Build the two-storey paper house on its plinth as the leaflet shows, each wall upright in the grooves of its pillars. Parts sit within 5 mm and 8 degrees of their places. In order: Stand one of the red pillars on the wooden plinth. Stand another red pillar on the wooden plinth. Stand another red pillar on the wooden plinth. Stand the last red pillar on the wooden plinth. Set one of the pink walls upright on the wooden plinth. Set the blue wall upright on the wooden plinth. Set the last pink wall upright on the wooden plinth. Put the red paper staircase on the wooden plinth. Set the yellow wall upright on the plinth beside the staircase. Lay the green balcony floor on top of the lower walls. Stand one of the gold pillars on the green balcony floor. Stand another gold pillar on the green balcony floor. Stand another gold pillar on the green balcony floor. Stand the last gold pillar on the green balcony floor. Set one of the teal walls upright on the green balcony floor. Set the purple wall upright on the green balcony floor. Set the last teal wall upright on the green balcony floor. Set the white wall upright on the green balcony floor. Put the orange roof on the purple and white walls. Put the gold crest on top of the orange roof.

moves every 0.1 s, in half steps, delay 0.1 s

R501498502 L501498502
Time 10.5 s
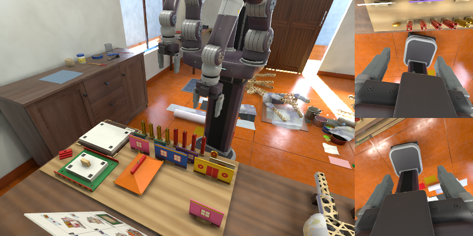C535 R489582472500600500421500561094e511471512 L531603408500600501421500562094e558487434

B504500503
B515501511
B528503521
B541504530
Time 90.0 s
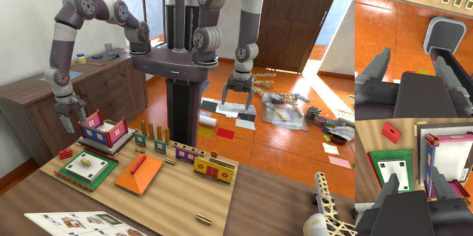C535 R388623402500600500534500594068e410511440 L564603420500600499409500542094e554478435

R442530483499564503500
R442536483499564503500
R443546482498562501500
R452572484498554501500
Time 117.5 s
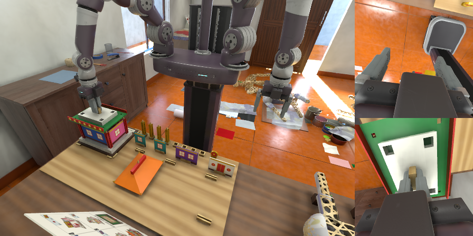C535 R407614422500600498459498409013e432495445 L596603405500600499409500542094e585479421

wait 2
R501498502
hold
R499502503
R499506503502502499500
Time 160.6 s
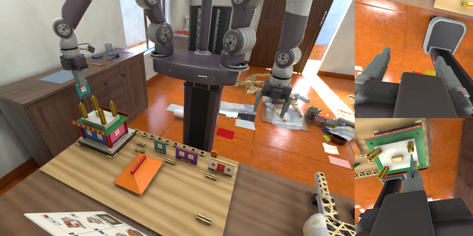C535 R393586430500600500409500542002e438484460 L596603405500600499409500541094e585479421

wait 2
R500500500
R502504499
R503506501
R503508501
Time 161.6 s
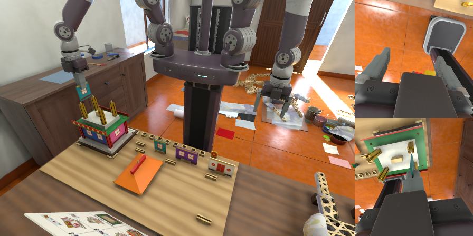C535 R393588430500600500409500542002e437485459 L596603405500600499409500542094e585479421

R501508502
R501508502
R501508502
R500508500
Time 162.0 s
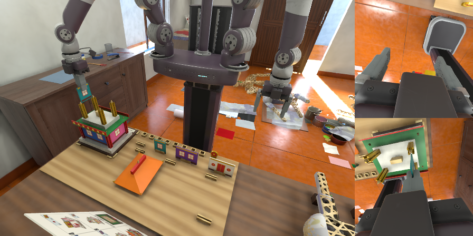C535 R393590430500600500409500542002e436486458 L596603405500600499409500542094e585479421

R500506500
hold
hold
R501498502
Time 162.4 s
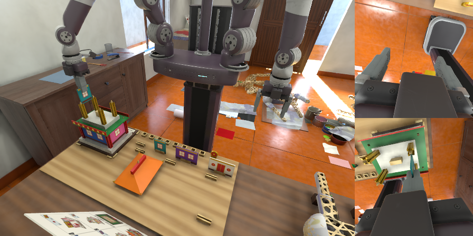C535 R393592430500600500409500542002e436487458 L596603405500600499409500542094e585479421

hold
hold
hold
R503498501
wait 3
R501518502
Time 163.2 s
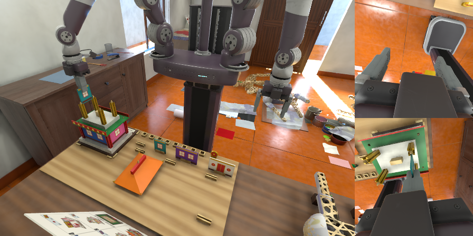C535 R394592430500600500409500542002e436487458 L596603405500600499409500542094e585479421

R501536502
R501550502
R500552500
R501552502
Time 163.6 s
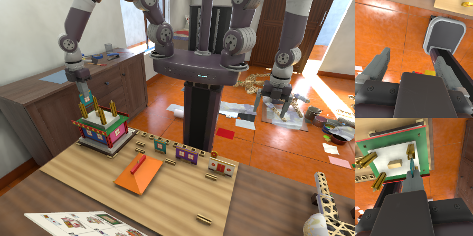C535 R394600430500600500409500542002e433490456 L596603405500600499409500542094e585479421

R501546502498500501500
R501534502
R501518502
R501506502
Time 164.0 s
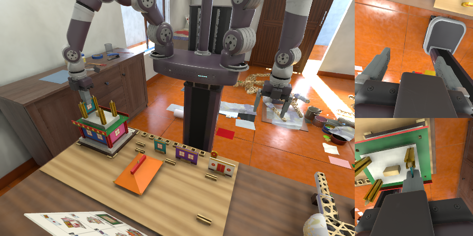C535 R393609430500600500409500542002e430496454 L595603405500600499409500542094e585479421

R501500502500500500518
hold
hold
hold
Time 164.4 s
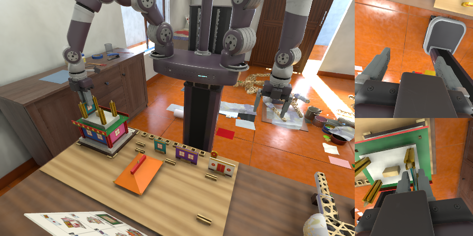C535 R393609430500600500409500542020e429497454 L596603405500600499409500542094e585479421

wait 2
R501474502
R504446500500498500500
R521422493500492500500
R545416486500484500500
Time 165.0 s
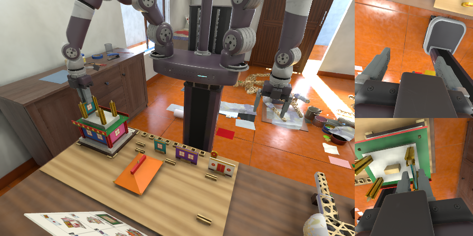C535 R394604430500600499409500541020e431494455 L595603405500600499409500541094e585479421

R580440472500470500500
R610476461500458500500
R624504457501452497500
R624518457501452497500
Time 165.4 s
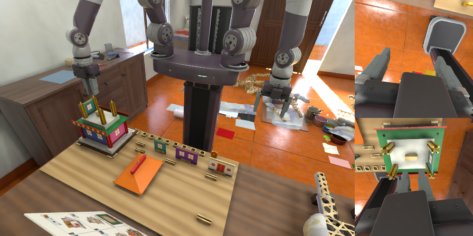C535 R409592424499600499403499522020e444483456 L596603405500600499409500542094e585479421

R624526457499452498500
R622528457499452498504
R622532457499454498500
R622536457499454498503
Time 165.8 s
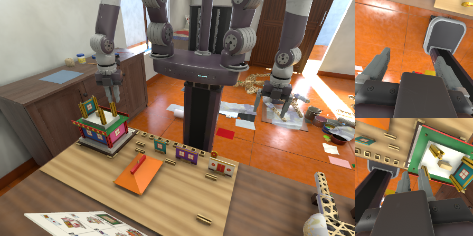C535 R438598414499600500401499483024e459483447 L596603405500600499409500542094e585479421

R620540458498454496500
R620542458498452496500
R618544457499454498500
R618546457499454498500
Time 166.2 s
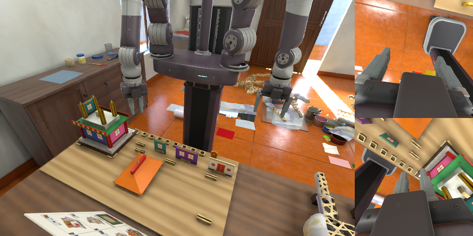C535 R460606406499600500411499455026e468488439 L596603405500600499409500542094e585479421

R618550459498454496500
R617554460498456496500
R612558460498456496500
R609562462499458498500
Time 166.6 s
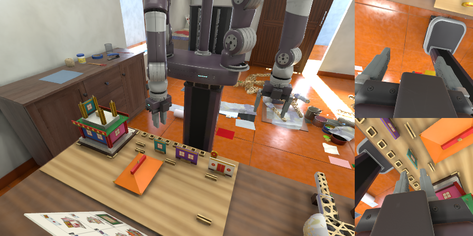C535 R488618395499600500433499426026e487501427 L596603405500600499409500542094e585479421

R603570465499460498500
R592574468498464496500
R563566479498474496500
R535552489498486496500
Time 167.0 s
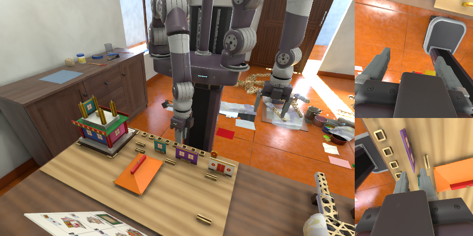C535 R509633388499600500455500411026e499516421 L596603405500600499409500542094e585479421

R514530497
hold
R501500502497500499500
hold
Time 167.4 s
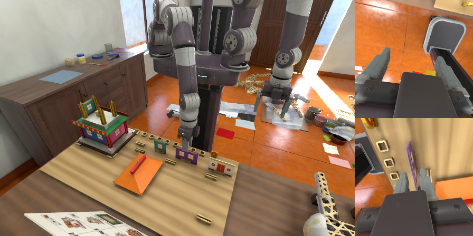C535 R511638387500600500459500409026e500520420 L596603405500600499409500542094e585479421

hold
R498516501
R498532501
R498538501
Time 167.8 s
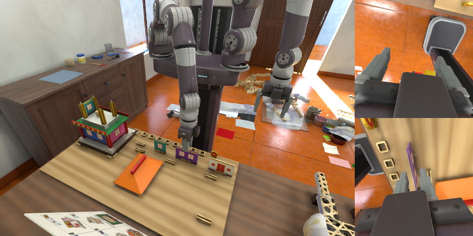C535 R512639387500600499459499409026e501521420 L596603405500600499409500541094e585479421

R500534500
R499520503
R499506503
R499500503
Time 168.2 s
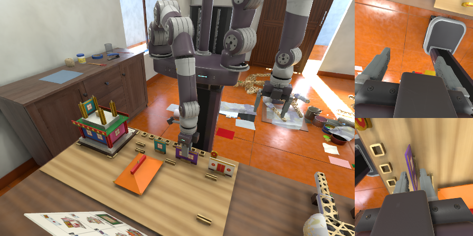C535 R512647387500600499459499409026e501527418 L596603405500600499409500542094e585479421

hold
R498498501500500500474
hold
hold
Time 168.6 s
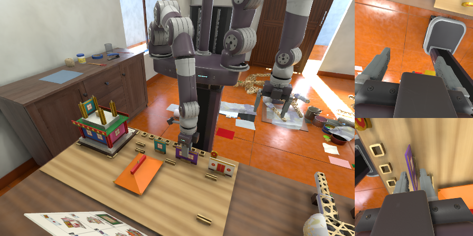C535 R512647387500600499459499409015e501528418 L596603405500600499409500542094e585479421

hold
hold
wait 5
R499474503
R499444503
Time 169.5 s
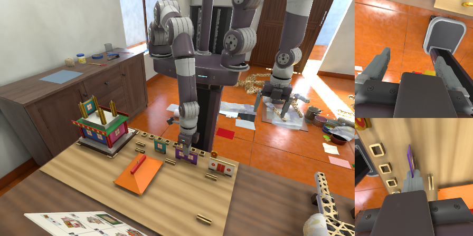C535 R511647387500600499459499409002e501528418 L596603405500600499409500542094e585479421

R498408501
R491388505
R463384512
R432394521
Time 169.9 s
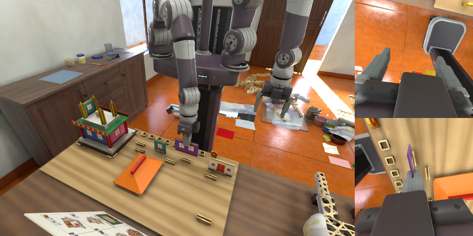C535 R510627387500600498459498409002e497507424 L596603405500600500409500542094e585479421

R411408528
R399420532
R391428533
R389432533
